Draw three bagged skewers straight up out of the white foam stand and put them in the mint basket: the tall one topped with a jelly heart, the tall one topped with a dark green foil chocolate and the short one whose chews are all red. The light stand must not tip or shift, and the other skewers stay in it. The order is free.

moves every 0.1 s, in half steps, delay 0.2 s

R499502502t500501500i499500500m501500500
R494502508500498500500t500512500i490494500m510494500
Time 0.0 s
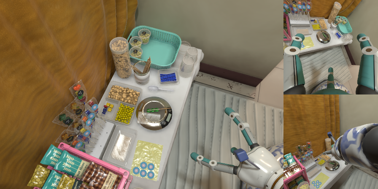C563 R548636282458560568586502551142t500418647i571541647m429541647e643602241

R485500516500494500500
R471496532500488502500t500511499i491495499m509495499
R454494547501482504500t500507499i491495499m509495499
R438492563503472505500t500506500i490495500m510495500
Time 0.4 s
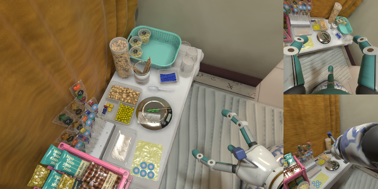C563 R546636284456560567584502554124t500430647i561535647m439535647e643602243

R424490577503462505500t500505500i490494500m510494500
R414488586504450507500t500506500i489494500m511494500
R409486591504444509500t500507500i490494500m510494500
R415488589505442511500t500508500i490494500m510494500
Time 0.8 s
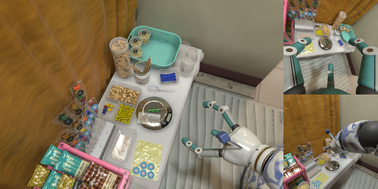C563 R535635295443558559573503568101t500438647i549528647m451529647e640604252

R422490582505444511500t500508500i490494500m510494500
R426490576505446511500t500509500i490494500m510494500
R427490572505446511500t500509500i490494500m510494500e474520612
R424490569505448511500t500509500i490494500m510494500e467516616
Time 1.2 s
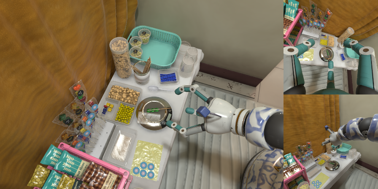C563 R521633307426554539549503587077t500447646i537522647m463522647e637606267

R424490567503448512500t500512500i489494500m510494500e459512624
R420490568503448512500t500512500i489494500m511494500e449508633
R418494566502448510500t500512500i494497500m509495500e442502638
R416498567504450509500t500512500i495497500m505497500e433494643
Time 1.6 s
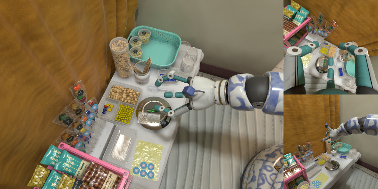C563 R508632317415549518522503598050t500461647i525515647m474515647e631608285

R411496566504452509500t500512500i497498500m503498500e427486652
R411498564502454508500t500502499i495497498m504497498e420474650
R413498565501460506500t500510496i484491493m515491493e417464645
R420498559501466506500t500502499i498499499m502499499e418458624
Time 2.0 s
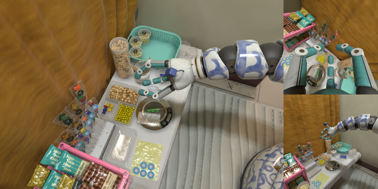C563 R494632326411545495495501600032t500474646i520512646m480511646e619607308

R437498545501476504500t500510497i491495496m509495496e433460595
R455496534500484502500t500497503i508504504m492505504e453466566
Rt500499501i501500501m499501501
Rt500497502i507504503m492505503
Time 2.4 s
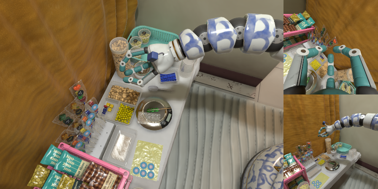C563 R483631333411542482480500598016t500480644i512507643m488507643e608601324

Rt500500501
hold
hold
R500504500
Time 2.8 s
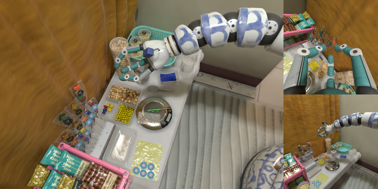C563 R481631335412542481479500598029t500477647i519511646m480511646e607600326

R500512500e500510500
R500524500e500524500
R498540500e500540500
R498556500e500552500
R500570500e500560502
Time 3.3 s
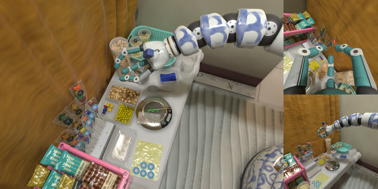C563 R481633334412542480479500598029t500477647i519511646m480512646e607603327

R500568500e500558500
R500562500e500556500
R498552500e500554500
R500556500e500556500
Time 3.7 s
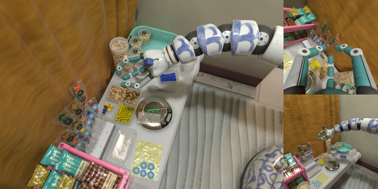C563 R481644334412543480478500598029t500477647i519511646m480512646e606612327

R500556500e500556500
R500556500e500556500
R500554500e500554500
R500552500e500552500
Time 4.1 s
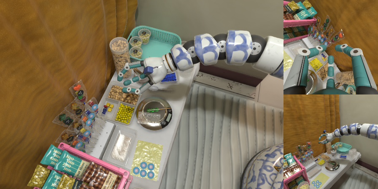C563 R481653334412542480478500598029t500477647i519511646m480512646e606621327

R500552500e500552500
R500550500e500552500
R500544500e500550500
R500532500e500542498
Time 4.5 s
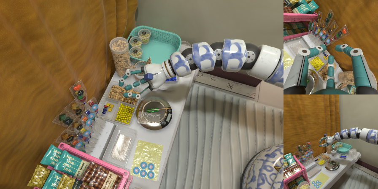C563 R481661334412542480478500598029t500477647i519511646m480512646e607629327

hold
hold
hold
hold
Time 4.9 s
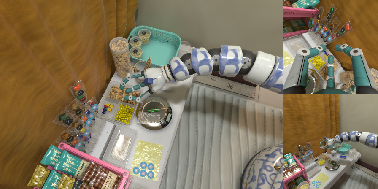C563 R481666335412542481479500598029t500477647i519511646m480512646e607635326

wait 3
Re500506500
R498500500e498510500
Re498514499
Re499516496
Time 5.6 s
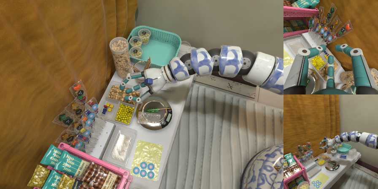C563 R481666334412542481479500598029t500477647i519511646m480512646e607635326

Re498518499
Re497522497
Re498522499
Re497526497
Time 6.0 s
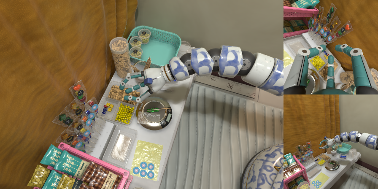C563 R481666334412543481479500598029t500477647i519511646m480512646e606638326

Re497528497
R500498500e498524499
Re496530499
Re494536500
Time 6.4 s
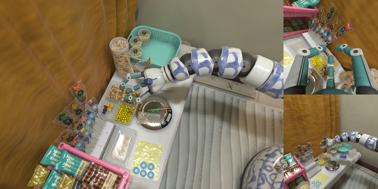C563 R481666335412542481479500598029t500477647i519511646m480512646e606642325

Re494538500
Re492536500
Re492536502
Re492534500
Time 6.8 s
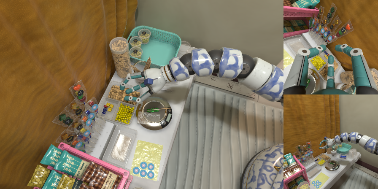C563 R481666334412543480478500598029t500477647i519511646m480512646e605648325

Re492534500
Re490534502
Re490532502
Re490530502
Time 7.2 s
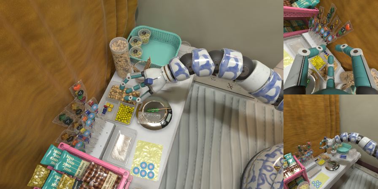C563 R481666334412543480479500598029t500477647i519511646m480512646e604653325

Re490528501
Re490528501
Re490528501
Re488528503
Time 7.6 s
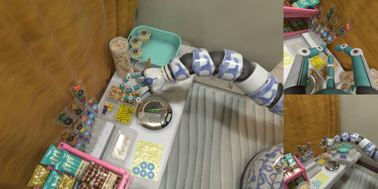C563 R481665334412542481479500598029t500477647i519511646m480512646e602658325

Re488528503
Re488528503
Re486528503
Re486528503
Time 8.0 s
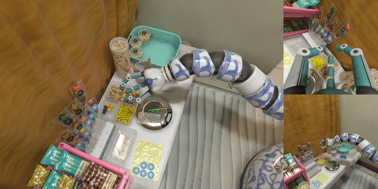C563 R481666334412543481479500598029t500477647i519511646m480512646e600662325

Re484528504
Re485528506
Re485528506
Re485526506
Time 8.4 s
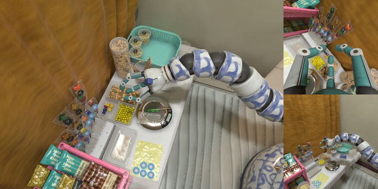C563 R481666334412542481479500598029t500477647i519511646m480512646e598667326

Re486524503
Re488520503
R500502500e491518504
Re491516504
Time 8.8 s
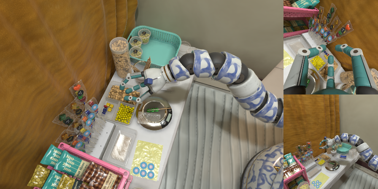C563 R481666334412542481479500598029t500477647i519511646m480512646e596671327

R500504500e493516504
Re492514502
hold
Re494508501
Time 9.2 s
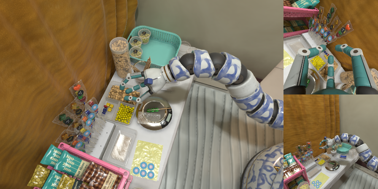C563 R481666334412543481479500598029t500477647i519511646m480512646e594674327

hold
Re496508501
hold
hold
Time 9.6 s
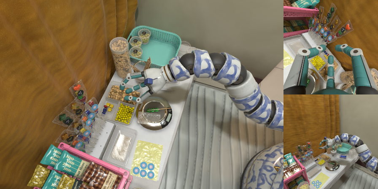C563 R481666334412543481479500598029t500477647i519511646m480512646e593675327

hold
hold
hold
R491508504498498500500t500496500i505503501m496502501
R480514509496498499500
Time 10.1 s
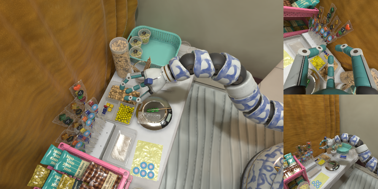C563 R481666334412542481479500598029t500477647i519511646m480512646e593675327

R461524518487494497500t500496500i504502500m497502500
R444532524481492497500
R435540529476490496500
R433544529474488494500
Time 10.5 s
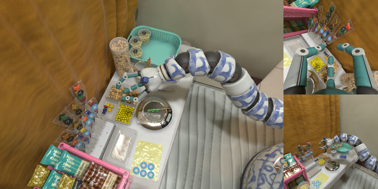C563 R476668337413542476476506597038t500473647i523513647m477514647e590673332

R436540531472488495500
R441538527474490494500
R447536526476492496500e463470575
R451536525480494495500e460470562
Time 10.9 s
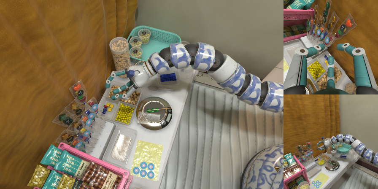C563 R465675340416540464470520593038t500473647i524513646m477514646e585667346

R450534523483494496500e457466550
R450532515487498497500e457456535
R457536501e465458517
R468536489e473474501
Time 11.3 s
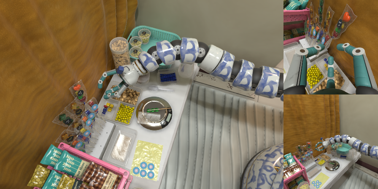C563 R457681343418538457467530589038t500473647i524513646m477514646e578661355

R479534483e482488492
Re490498492
R496512493
R500502498500500500500
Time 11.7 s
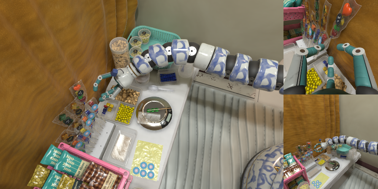C563 R453686341419538456467532589038t500473647i524513646m477514646e575657355

R500500498
hold
hold
R499506494
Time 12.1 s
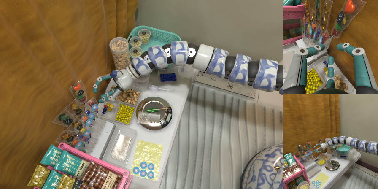C563 R453686341419538456467532589038t500473647i524513646m477514646e574657355

R497512486498498500500
R492518475498496500500
R488518468
R485514465
R485508465500498500500
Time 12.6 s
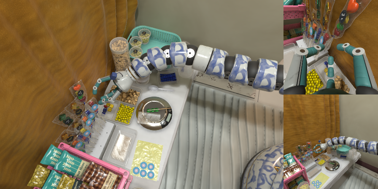C563 R452687339419537455466532588038t500473647i524513646m477514646e573656354

R483498467
R482492471t500503500i498499500m501499500
R487492481t500513500i490494500m510494500
R491496490
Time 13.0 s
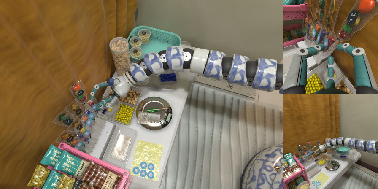C563 R449689333419537454465533588038t500473647i524513646m477514646e570654351

R497498497500500498500t500506500i491495500m510494500
R500500500498500499500i498499500m500500499
R500500500497500495500t500507497i495497497m506496497
R500500500494500493500t500514493i489493493m512492492
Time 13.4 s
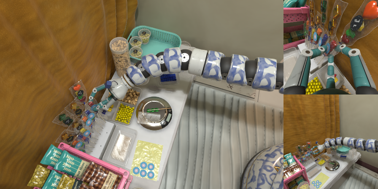C563 R448688331420537454465533588021t500482648i515509647m484510648e569652351

R500498500494500493500t500518491i483490489m519488489
R500498500495500495500i485490491
Ri490491494m514488492
R500500498497500497500t500513494i500493499m501492498
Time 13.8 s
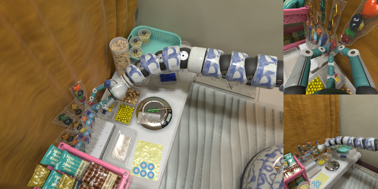C563 R448688331421539453466536587010t500484646i507508643m491508643e568649351

Rt500512494i503493500m498492499
Rt500513494
R500500500500500500500t500514493i502493499
Rt500515492i502492499
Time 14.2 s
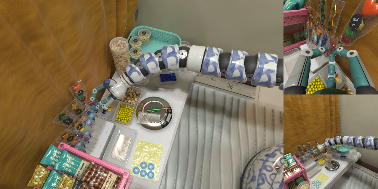C563 R448688331421539452467538586009t500484647i507507643m493508643e567648351

Rm497491499
hold
R502502500500504498500t500514493i504492500e506512499
R500502500500512492500e515528484
R500500498501522487500e518544466
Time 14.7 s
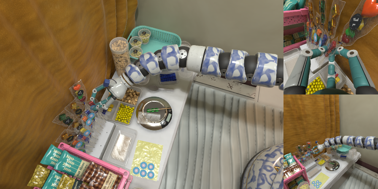C563 R448688331421539452467538586009t500484647i508507643m492508643e568648351

R498496492506528484500t500515492i503491499m497490499
R499494490511532485500t500518491i500489498m499488497
R502492493507522494500t500519490i498489496m500487496
R508494500500508506500t500517491i501490498m498488497
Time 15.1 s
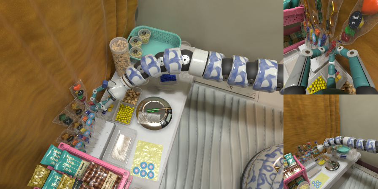C563 R448688331420546462479538590009t500483647i508506643m492507643e570654345

R508498506492492510500t500514493i504493500m496491499e509518520
R505498511487482514500t500515492i503492499e500498548
R501500512484476512500t500516492m497490499e486472557
R497500511488488503500i504493500m496491500
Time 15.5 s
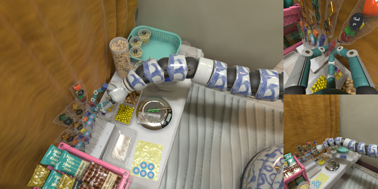C563 R449688330418545465482538591009t500483647i508506643m492507643e572658345

R493496506498506492500t500515493
R493496498508522483500t500516492i503492500m497490499e498502459
R493492487516530483500t500518491i501491499m498489498
R497492488517530487500t500520489i500490497m499487496
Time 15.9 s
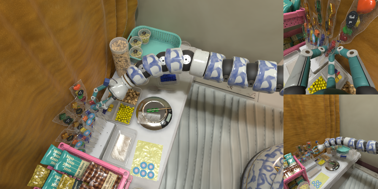C563 R448688332419542459477542588009t500483647i508506643m492507644e570654347

R503492495510514499500i499489496
R507494502499492511500i500489497
R508502508489478515500t500517491i502491499m497489499e507500554
R505504511485472514500t500519490i501490498m498488498e496482567
